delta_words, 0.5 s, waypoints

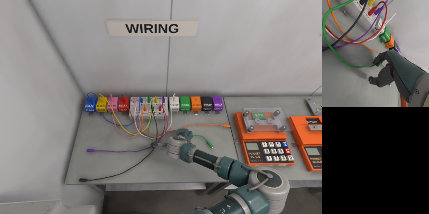R 121 883 358, 28 96 -4, 15 0 99, 43, tips 15 19 124, 23 77 125, 6 77 125, -10 40 66, -22 39 59. Base. Camera 910, 1 84 54, 100 -1 0

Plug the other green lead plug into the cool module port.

R right 17 up 42 away 2 tipnear 2 cw 4 tipright 5 close 3t500500500i500495500m500499500r500500500l501500499 B500500500
